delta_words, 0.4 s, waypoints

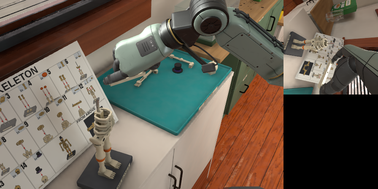R -38 415 599, -30 75 59, -87 4 -49, 64, tips 19 -1 149, 20 110 151, 8 54 76, -14 51 68. Camera 694, 0 63 78, 100 0 0

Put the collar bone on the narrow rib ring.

R left 59 up 29 near 59 ccw 26 close 15t500508501i500493501m500499501r500500500
